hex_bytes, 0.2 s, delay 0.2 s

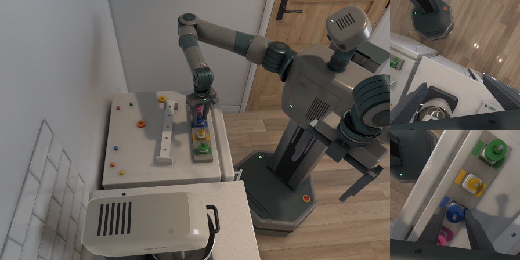R 56 1014 847, 0 100 0, -88 0 -48, 45. L 323 590 323, 0 100 0, 64 0 -77, 128. Base. Camera 1940, 3 79 61, 100 -3 0

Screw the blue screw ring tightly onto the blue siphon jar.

7F78068017FC80637DC36800800800800800800000800800800
